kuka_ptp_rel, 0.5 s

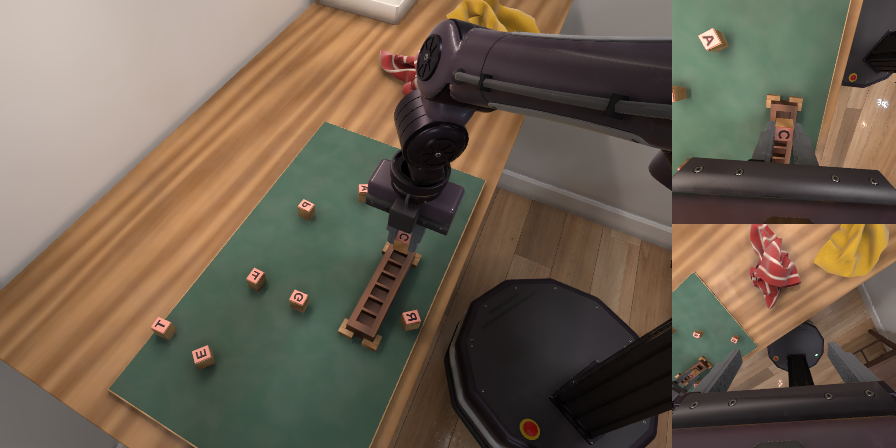R joints 162 -9 -134 83 -28 76 -161, 438 70 342, 0 0 -100, 0 -100 0, 110. L joints 30 132 -46 138 -58 18 -122, 244 430 86, 0 0 -100, -86 -52 0, 21. Torso joints 632. Base. Camera 5 696 604, 49 -31 -82, -53 -85 0

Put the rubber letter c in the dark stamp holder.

R: PTP_REL {A1 -0.05, A2 -0.07, A3 -0.03, A4 -0.09, A5 0.01, A6 0.03, A7 0.00}
L: PTP_REL {A1 -1.02, A2 -1.41, A3 -1.13, A4 -0.40, A5 0.88, A6 -2.07, A7 -0.71}
L: GRIP(12.5)
